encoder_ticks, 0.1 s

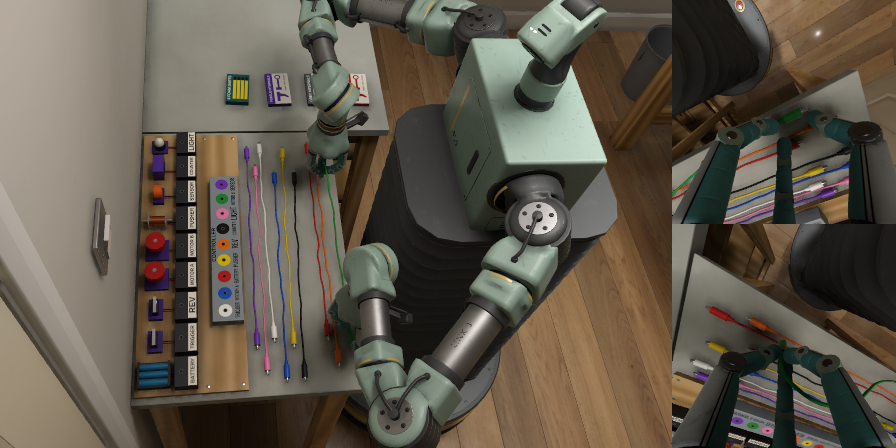R joints 71 42 -91 138 -147 113 148, 318 -160 74, 0 -1 -100, -1 100 -1, 1, tips 0 -12 147, 5 4 145, -5 4 146. L joints 68 50 -98 141 -153 108 151, 290 209 40, 0 5 -100, -3 100 5, 30, tips 0 38 147, 13 -7 146, -13 -7 146. Torso joints 387. Base. Camera 534 718 1297, -16 -51 -85, -99 10 12
2851,2522,1018,3618,379,3331,3736,1,0,-12,147,5,4,145,-5,4,146,2820,2611,936,3656,311,3279,3766,30,0,38,147,13,-7,146,-13,-7,146,387,0,0,2048

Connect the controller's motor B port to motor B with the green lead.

2849,2525,1022,3617,381,3326,3734,0,0,3,139,-9,-5,135,9,-5,135,2820,2611,936,3656,311,3279,3767,30,0,38,147,14,-8,147,-14,-8,147,387,0,0,2048
